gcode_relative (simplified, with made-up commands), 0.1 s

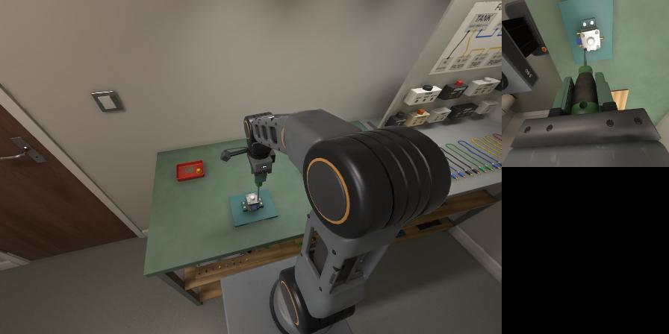R 412 14 232, -1 -1 -100, 100 0 -1, 31. Base. Head -15 47. Camera 17 146 714, 66 -18 -73, -26 -97 0

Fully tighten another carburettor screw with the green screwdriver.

G91 G1 X0.3 Y-0.4 Z0.0 A0.1 B-0.3 C-12.4 S23.8
